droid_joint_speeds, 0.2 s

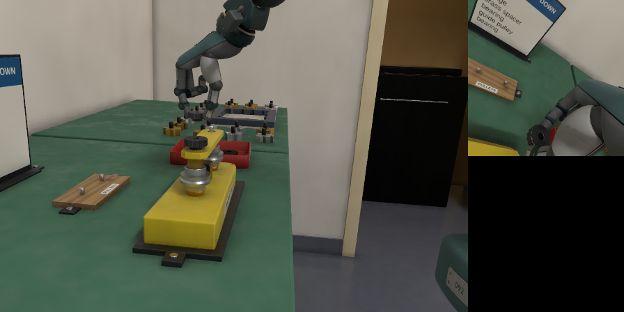R joints 41 4 109 30 0, 457 -331 138, 0 0 -100, 75 -66 1, 14, tips 15 26 124, 15 67 125, 7 43 64. Torso joints 490. Camera 521 344 245, -19 -95 -26, -98 18 4

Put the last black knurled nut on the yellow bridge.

[-0.09, -0.38, 0.37, 0.01, -0.01, 1.00, 0.000, 0.000, 0.000, 0.000, 0.000, 0.000, 0.000, 0.000, 0.000, 0.000]
